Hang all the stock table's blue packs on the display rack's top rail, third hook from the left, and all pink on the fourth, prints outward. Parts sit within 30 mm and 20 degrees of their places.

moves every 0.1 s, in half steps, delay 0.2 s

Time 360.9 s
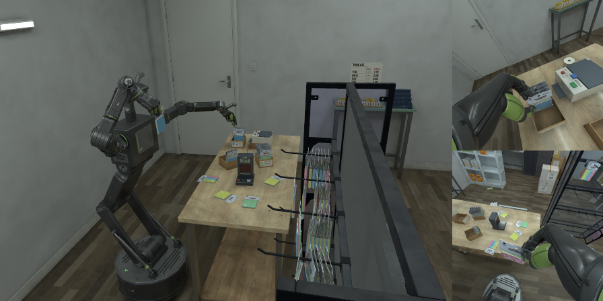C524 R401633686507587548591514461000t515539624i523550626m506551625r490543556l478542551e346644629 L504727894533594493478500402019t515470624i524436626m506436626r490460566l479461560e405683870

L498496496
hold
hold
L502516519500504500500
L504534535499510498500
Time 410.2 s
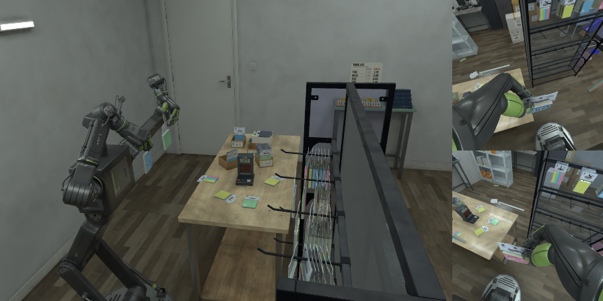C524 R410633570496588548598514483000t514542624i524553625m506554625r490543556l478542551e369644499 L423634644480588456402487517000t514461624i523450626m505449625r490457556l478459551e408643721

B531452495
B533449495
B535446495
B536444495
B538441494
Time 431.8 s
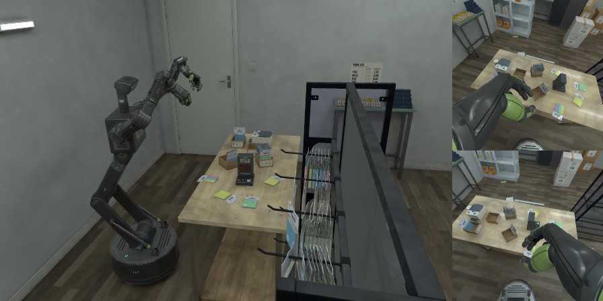C524 R432646768499585553589524462019t515530624i524564625m507564625r490540566l479539559e378643698 L445641838508576435410478463019t515470624i524436625m506436625r490460566l479461559e380649905

R575556531498526502500 L594554544498466500500
R573560531498526500500 L590560546498466500500e520518491
R571564529498526498500 L584564551500466500500
R567568529496526496500 L578568553504466500500
R561570532494524496500 L574572555504468500500
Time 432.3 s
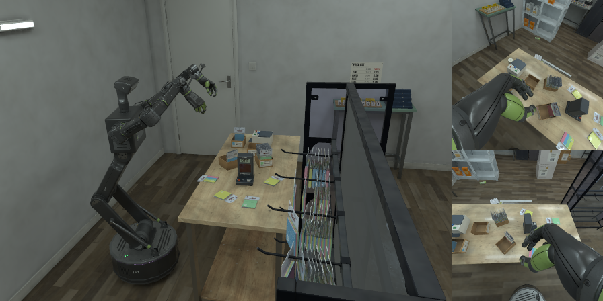C524 R454662777510586550577525441019t515530624i524564625m507564625r490540566l479539559e388646710 L472656851527574439426475438019t515470624i524436625m506436625r490460566l479461559e385655903

R557574532494524494500 L566574557506468500500
R555576534494522492500e530524557 L560578560510468500500
R551578534494522492500e528524559 L552582562512470500500e517522485
R545580534494520490500 L549584564512472500500
R542582538494520488500 L543584566514472499500
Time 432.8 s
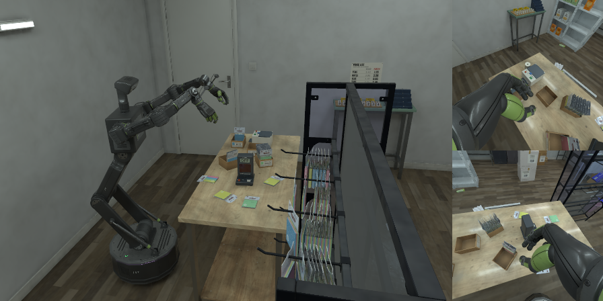C524 R471683786524588541563518425019t515530624i524564625m507564625r490540566l479539559e397652725 L491678868542578454447480418019t515470624i524436625m506436625r490460566l479461559e391661900

R536584543491518486500 L537586565518474499500
R530586547491516482500 L529590567520474499500
R524584545491514482500e515544573 L521590567520476499500
R517584529493510486500e512546558 L515592563518482499500
R514582509496506490500e511558532 L510590556514486499500
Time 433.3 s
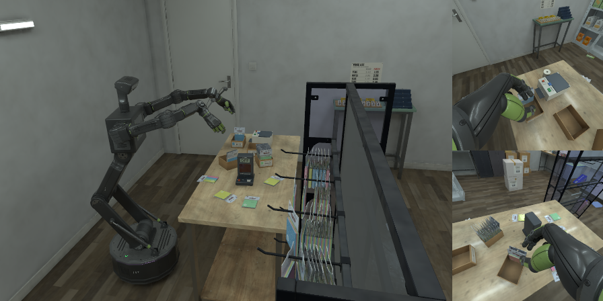C524 R482707798541586529552504415019t515530624i524564625m507564625r490540566l479539559e403663743 L502703888550584478469493405019t515470624i524436625m506436625r490460566l479461559e395671897

R512574492e510564508 L508580540508492500500
R509564482e508552500 L505570526
R507546478 L503554518
R501532486 L498538512
R498516494 L496518506
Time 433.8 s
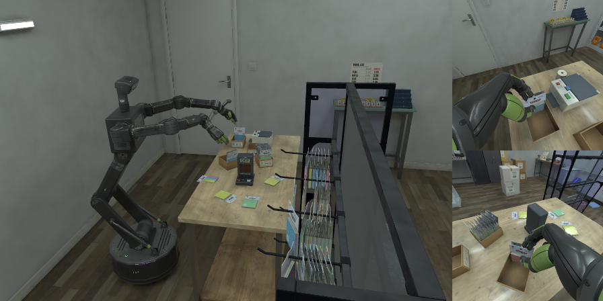C524 R486726797546585526550500413019t515530624i524564625m507564625r490540566l479539559e405676745 L505725899551585486475499403019t515470624i524436625m506436625r490460566l479461559e397680895

hold
hold
R498496496
hold
hold
R498496496 L498496496
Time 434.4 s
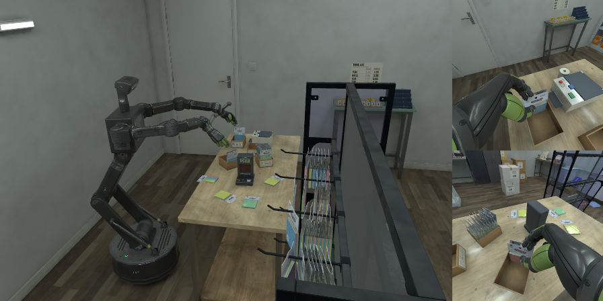C524 R486728796546585526550500413019t515530624i524564625m507564625r490540566l479539559e405677745 L505728900551585486475500403019t515470624i524436625m506436625r490460566l479461559e397682895

R498496496 L498494494
R498496496
hold
hold
hold
R503512484500498498500 L501510516502500500500
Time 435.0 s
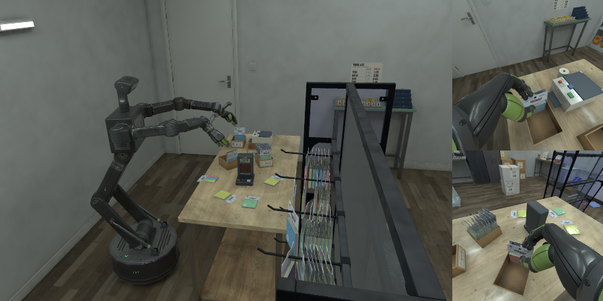C524 R487728796546585526550500413019t515530624i524564625m507564625r490540566l479539559e405677744 L505727900551585486475500403019t515470624i524436625m506436625r490460566l479461559e397682895

R509524474 L505524530
R509530474502498500500 L505532526502498500500
R505528484 L501530514
R502526488 L498528510
R502524490 L498528510e505514484
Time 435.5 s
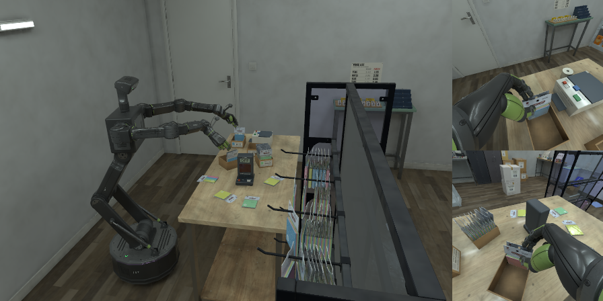C524 R489734792546585527551500414019t515530624i524564625m507564625r490540566l479539559e405681741 L507734905551585488475501403019t515470624i524436625m506436625r490460566l479461559e399685893

R502524490 L498528508
R502524490 L498526504
R502522490 L494518494
R500516492 L491504486
R498506494 L492498488
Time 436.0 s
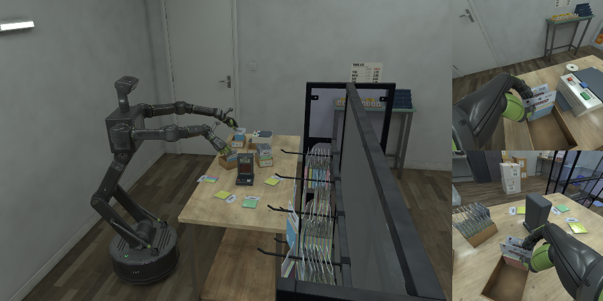C524 R490741789546585527551500414019t515530624i524564625m507564625r490540566l479539559e405685741 L507742907551585487475501403019t515470624i524436625m506436625r490460566l479461559e399689891

hold
hold
hold
hold
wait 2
R496498500
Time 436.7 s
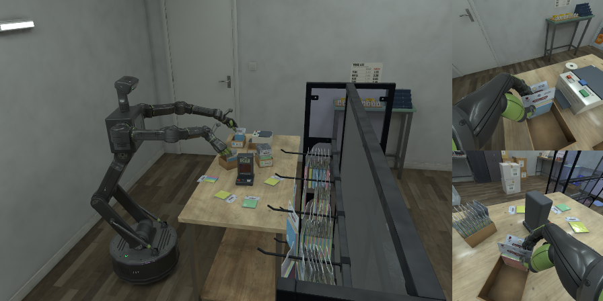C524 R490742789546585527551500414019t515530624i524564625m507564625r490540566l479539559e405686741 L507742906551585488476501403019t515470624i524436625m506436625r490460566l479461559e399689892

Re500496510
hold
hold
hold
R496496498t500505500i500495500m500496500 L496496496t500496500i500504500m500504500
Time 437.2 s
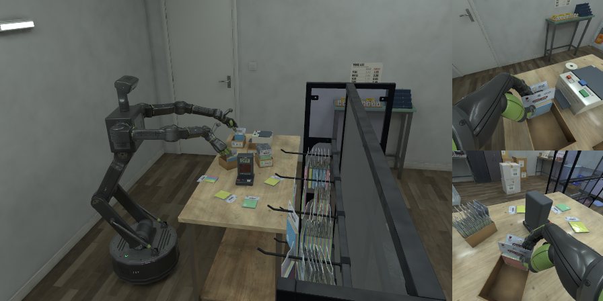C524 R490742789546585527551500414019t515530624i524564625m507564625r490540566l479539559e405685741 L507742906551585488476501403019t515470624i524436625m506436625r490460566l479461559e399688892

R494496500m500495500 Lm500505500
R494496502t500505500i500495500 L496494496t500496500i500504500
R494498504t500505500i500495500m500495500 Lt500496500i500504500m500505500
R494498504t500504500i500495500m500495500 L496496496t500496500i500504500m500505500
R494498502t500504500i500495500m500495500 Lt500496500i500505500m500505500
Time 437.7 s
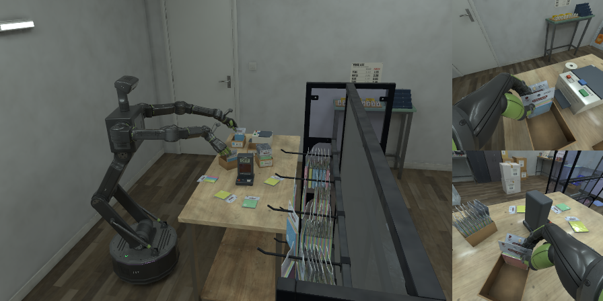C524 R490742790546585527551500414008t515536624i524558626m507559625r490540566l479539559e405685742 L507742905551585488476501403009t515465624i524441625m506442625r490460566l479461559e399688892

Rt500505500i500494500m500495500 Lt500496500i500505500m500505500
Rt500505500m500495500 Lt500496500i500505500m500504500
Rt500502499i500498499m500499499 L496496496t500496500i500504500
R498498498t500506497i499497498m499499498r500500499l500501499 Lt500497499i499501499m500501499
Rt501511495i498496497m499497497r500500497l501500497 Lt500493497i499502498m500503498r500500498l500500499
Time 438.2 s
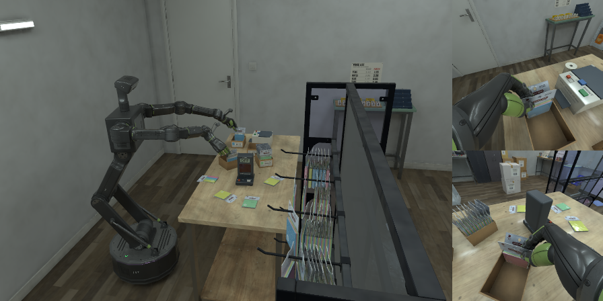C524 R489742791546585527551500414000t515539625i524552626m507553626r490540566l479539559e405685742 L507742905551585488476501403000t515461625i524447626m506448626r490460566l479461559e399688892

Rt501511496 Lt501489496i498504498m500505497r500500497l501500497
R496484498i499495498m500495498r500500497l501501497 L496484496t501489496
R496468498r500500497l501500497 L494468496i499505498r500500497
R496448498 L494448496i499506498r500500497l501500498
R496430500r500500497l500500498 L494432496l500500498
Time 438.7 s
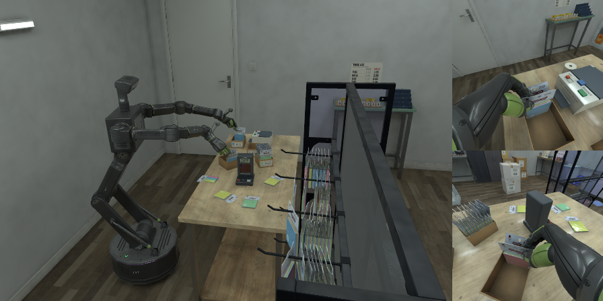C524 R489740791546585527551500414000t515541624i524553625m506553624r490540562l479540555e405683742 L507739905551585488476501403000t515460624i523447625m506448625r490460563l479461557e399687892

R496410500e498454502 L496410494r500500497l500500498
R496392500i498495498m499496498r500501497l500501498e496446502 L496394494i499505498l500500498e498454496
R492380494500498502500e492440494 L493384486498502500500r500499497l500499498e498448494
R485378485502496504500e489438484 L491382478496504498500e496450496
R473384469504490510500r499501498l500501499e485444463 L488392456488512498500e496458500
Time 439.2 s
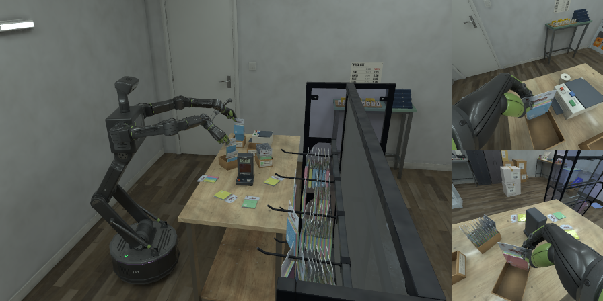C524 R489715791545585528551501414000t515541624i523553625m506553624r490541558l479540552e404670740 L506715904551585487475500403000t515460624i524447625m506448625r490460559l479460553e398676895

R462388455509486514500e480448441 L485400435482518497500r499499498l500499498e492462502
R450390450511482516500e475450433 L477404423480522497500e488466506
R442394454511478514500e471456435 L469408421482524497500e488468510
R434396461508476512500r500502499l500501499 L463410423482524499500r500498499l500499499
R426400463506476510500 L459410426484526499500
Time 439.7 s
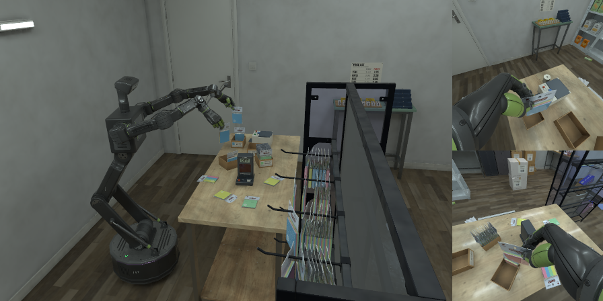C524 R477685781531587539562513423000t515541624i523553625m506553624r490542556l478541551e398655723 L502688887550580467460487409000t515460624i524447625m506448625r490458556l478459551e394665897

R421404465506474508500 L453412430486528499500
R417408467506472508500 L445416430488528498500
R411414468506470506500e460476448 L437418428490528498500
R405420470504470502500e458478448 L431420431492530498500
R399426470502470500500e458484452 L427424435494530498500
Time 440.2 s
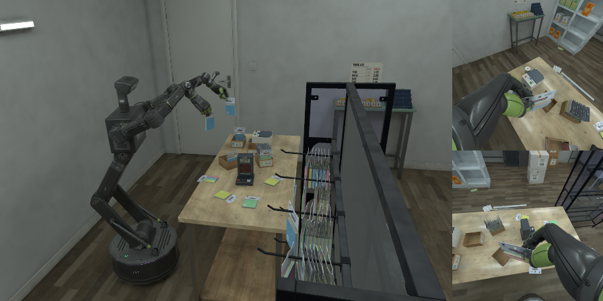C524 R455660773514586550578522441000t515541624i523553625m506553624r490543556l478542550e387647707 L488665867540574446438478424000t515460624i524447625m506448625r490457556l478458550e389658901

R395432470502468500500e458488454 L423426437494530500500
R393438470502468500500 L416432441496532500500
R391442472500468498500 L408436446500532498500e478476511
R389450472498468496500 L404444450502532498500e476478511
R385456473498466496500 L400446452504534500500e480480507
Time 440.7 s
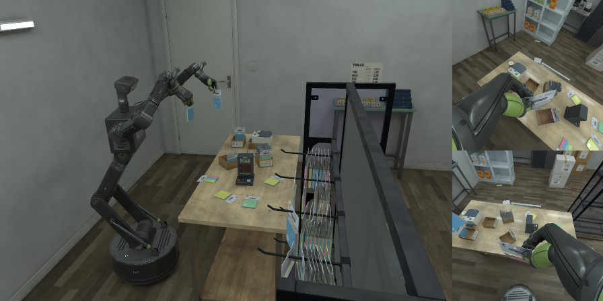C524 R427642765500585553592521467000t515541624i523553625m506553624r490543556l478542550e375644694 L466647850523572435419477446000t515460624i524447625m506448625r490457556l478458550e383652904

R389466472496468496500 L396452456506534500500e482484507
R401474476496472494500 L392458458506532498500e482484507
R421484481496476496500 L389466464510532500500e480486509
R439488486496482496500 L385474471512534500500e480486509
R466492491498490498500 L383480477514534497500e478486509
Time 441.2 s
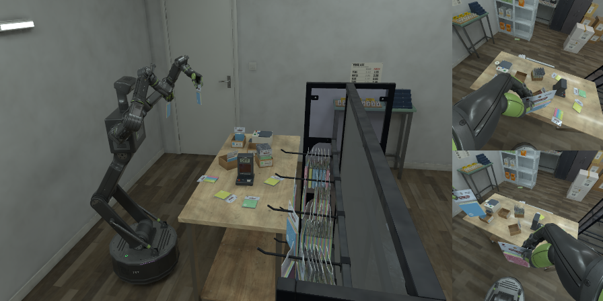C524 R399634758491587548599514492000t515541624i523553625m506553624r490543556l478542550e365644686 L436635838505576435406481471000t515460624i524447625m506448625r490457556l478458550e377648906

L381486481516534497500e478486507
L387492484516532499500e480488507
L398498490516528499500
L416502495514522499500
L438502496512516500500
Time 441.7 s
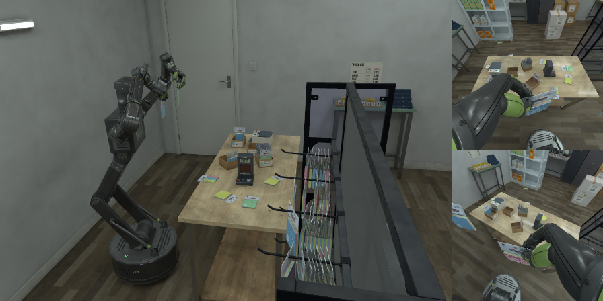C524 R395633757490588547599514496000t515541624i523553625m506553624r490543556l478542550e364644685 L405633833490585448401486497000t515460624i524447625m506448625r490457556l478458550e371644909

L466500497506510500500
L488498498
hold
hold
hold
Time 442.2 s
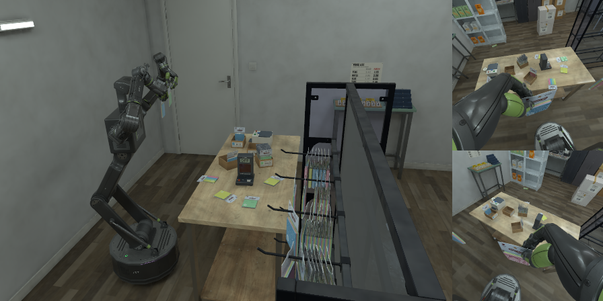C524 R395633757490588547599514496000t515541624i523553625m506553624r490543556l478542550e364645685 L397633833486587453401487504000t515460624i524447625m506448625r490457556l478458550e370644909

L496498500
R494498502
L494500502
hold
hold
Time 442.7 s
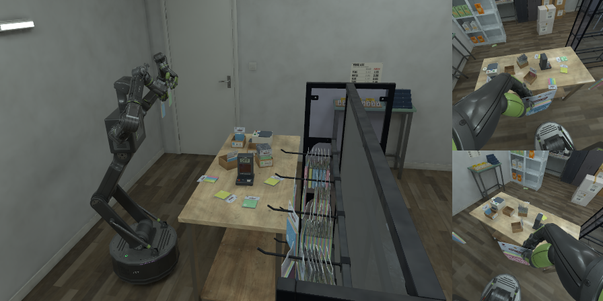C524 R395633757490588547599514496000t515541624i523553625m506553624r490543556l478542550e364644685 L397634833486587453401486504000t515460624i524447625m506448625r490457556l478458550e370644909

hold
L498498500
hold
hold
hold
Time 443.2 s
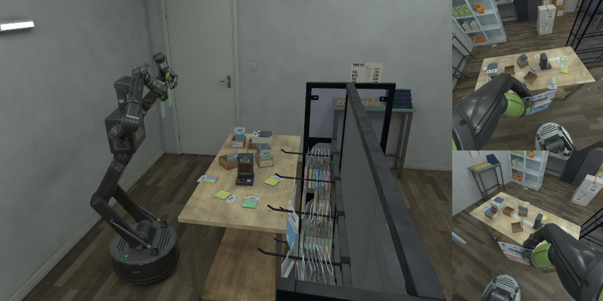C524 R395633758490588547599514496000t515541624i523553625m506553624r490543556l478542550e364644685 L397634834486587453401486504000t515460624i524447625m506448625r490457556l478458550e370644910

hold
hold
hold
hold
hold
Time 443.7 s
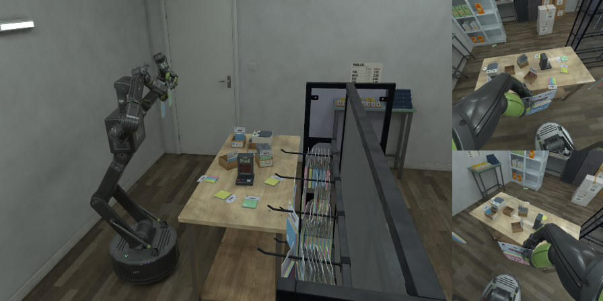C524 R395633758490588547599514496000t515541624i523553625m506553624r490543556l478542550e364644685 L397634834486587453401486504000t515460624i524447625m506448625r490457556l478458550e370644910

hold
hold
hold
B500499500
B501496500
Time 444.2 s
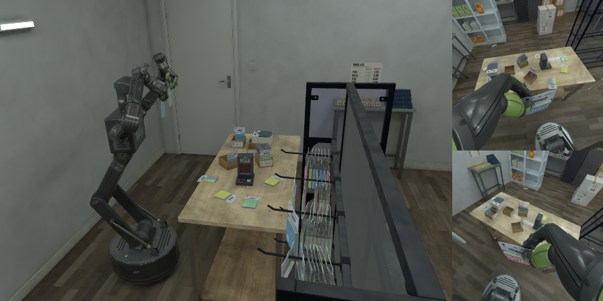C524 R395633758490588547599514496000t515541624i523553625m506553624r490543556l478542550e364644685 L397634834486587453401486504000t515460624i524447625m506448625r490457556l478458550e370644910

B502491499
B503485498
B504478498
L498496490502500500500 B506473497
B507468497
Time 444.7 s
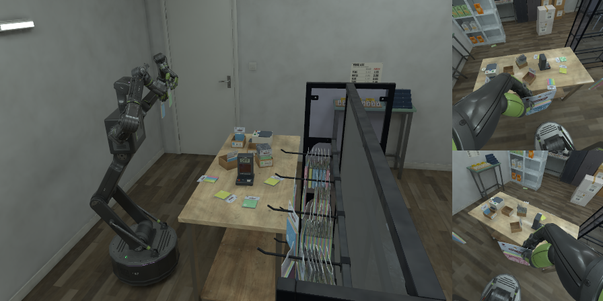C524 R396633752490588547599514496000t515541624i523553625m506553624r490543556l478542550e364645678 L398634828486587453401486505000t515460624i524447625m506448625r490457556l478458550e372644903

Lt502490496i499504498m499506497 B508463496
Rt500509497i499494498m500497499 B508459496
B509455495
B510451495
Lm500504498 B511446495
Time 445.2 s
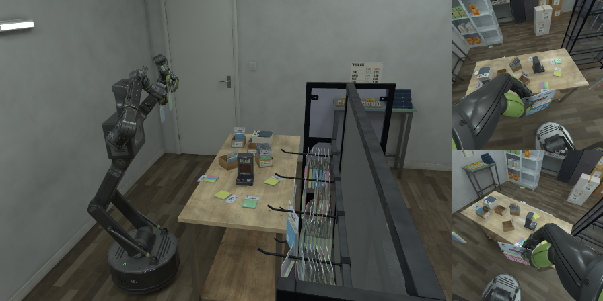C524 R398633730490588547599514494000t515541624i523552625m506553625r490543556l478542550e366644657 L402634806485587454401486506000t516460624i524447625m506449625r490457556l478458550e376644881

B512444494
L498498494 B512441494
B512438494
B513436494
B513435493
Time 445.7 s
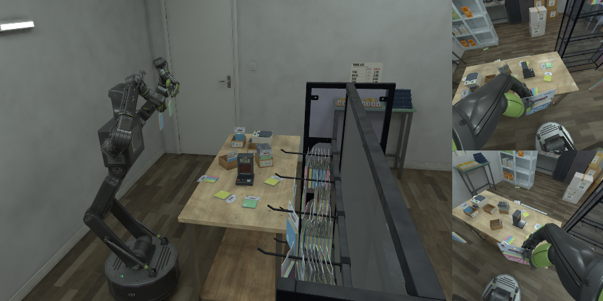C524 R402633696491588547599514492000t515541624i524552625m506553625r490543556l478542550e368644625 L407634772484587454401486508000t516460624i524447625m506448625r490457556l478458550e383644849

B513434493
B513434493
B513435493
B513434493
B513436494
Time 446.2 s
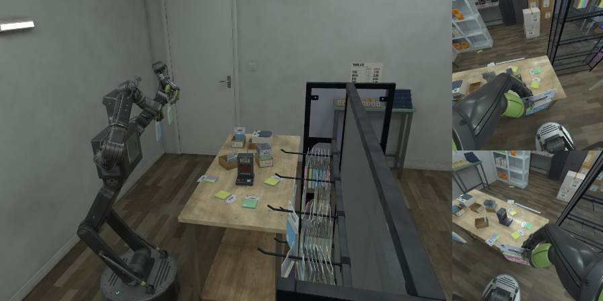C524 R405633658493588548599514490000t515541624i524552625m506553625r490543556l478542550e369644587 L412634733483587455402486511000t516460624i524447625m506448625r490457556l478458550e390644811

B513438494
B513440494
B512442494
B511445494
B510449495
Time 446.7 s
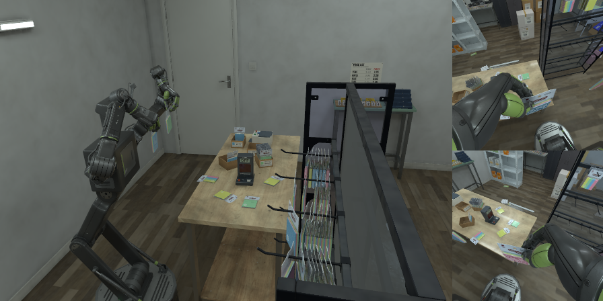C524 R407633622494588548598514487000t515540624i524552625m506553625r490543556l478542550e369644552 L415634697482587455402486513000t516460624i524447625m506448625r490457556l478458550e395644775

B510453495
B509457496
B508462496
B507466496
B506472497
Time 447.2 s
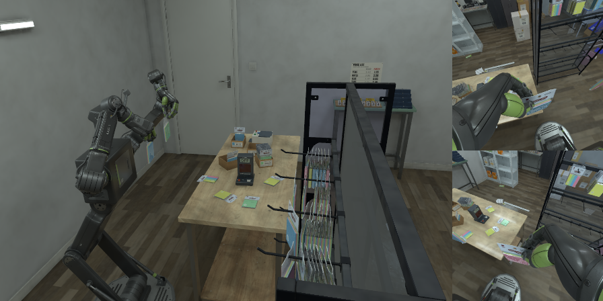C524 R407633595495587548598514486000t514541624i524552625m506553625r490543556l478542550e369644527 L417634670481588455402486515000t516460624i524447625m506448625r490457556l478458550e399644749

B505477498
B503482498
Rt502510497m500496498 B502487499
B501494499
B501497500
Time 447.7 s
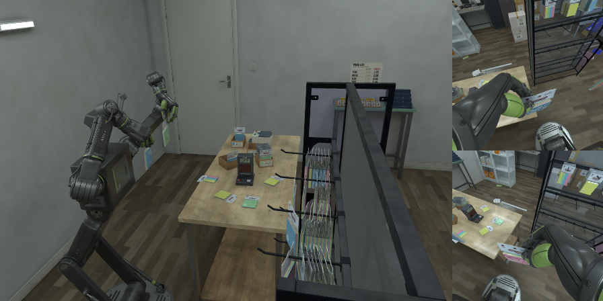C524 R407633582495587548598514485000t515541624i524552625m506553625r490543556l478542550e368644514 L418634658481588456402486515000t516460624i524447625m506448625r490457556l478458550e400644737

B503496500
B507491499
B511485498
B514480498
B518475498
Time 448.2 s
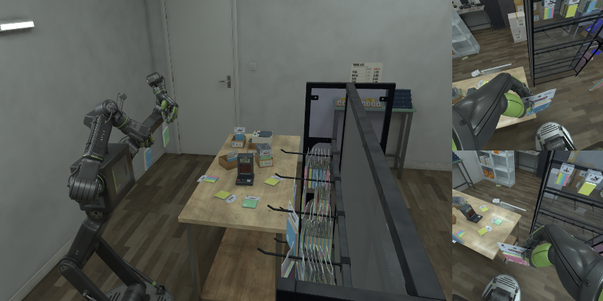C524 R409633580496588548598513484000t515541624i524552625m506553625r490543556l478542550e370644510 L420634655481587455402487516000t516460624i524447625m506448625r490457556l478458550e403644732

B521471498
B524467498
B527462497
B529458496
B532455496
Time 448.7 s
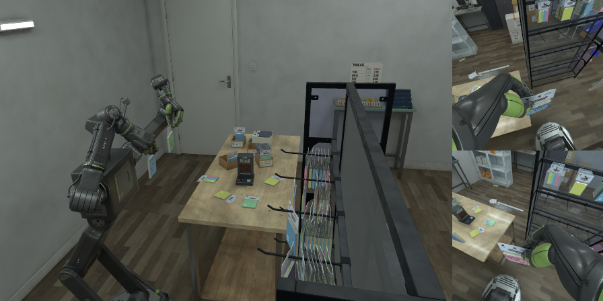C524 R418633560496588548598514484000t515541624i524552625m506553625r490543556l478542550e378644491 L429634635480587455402486517000t516460624i524447625m506448625r490457556l478458550e413644713

B534452496
B537448496
B538446495
Lt500490497i499504499m499505498 B539445495
B541443495
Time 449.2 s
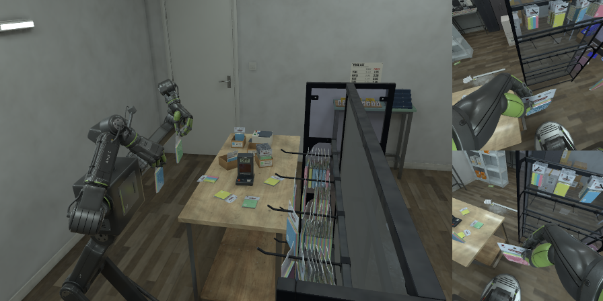C524 R431633529497588548597514482000t515541624i524552625m506553625r490543556l478542550e390644461 L444634604480587456403486518000t516460624i524447625m506448625r490457556l478458550e429644682

B542441495
B542440495
B543439495
B543439495
B542441495
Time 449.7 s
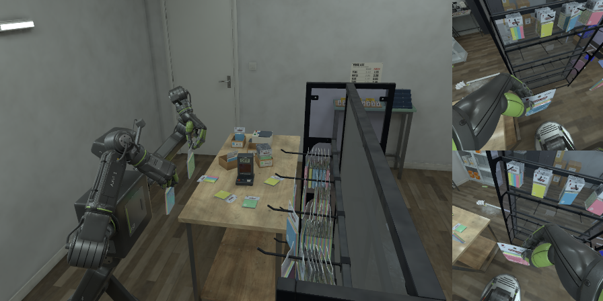C524 R446633492497588548597514480000t515541624i524552625m506553625r490543556l478542550e404644425 L461634566479587456403486520000t515460624i524447625m506448625r490457556l478458550e447644645

B541442495
B541442495
B540444496
B538446496
B536449496
